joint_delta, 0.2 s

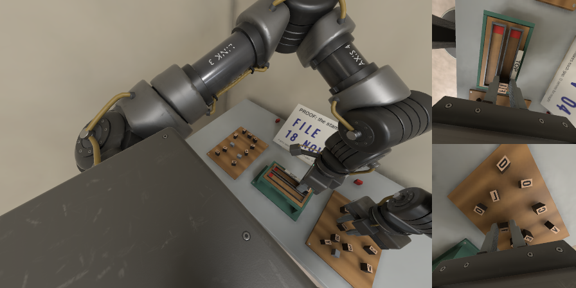R joints 108 19 -125 118 -56 3 23, 450 -161 34, 0 1 -100, -32 -95 -1, 25. L joints 113 -1 -111 111 -62 14 115, 417 4 104, 0 0 -100, 100 7 0, 22. Torso joints 663. Base. Camera 97 56 550, 38 45 -81, 77 -64 0

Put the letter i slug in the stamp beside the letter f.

R500500500500500500500475 L500500500500500500500510
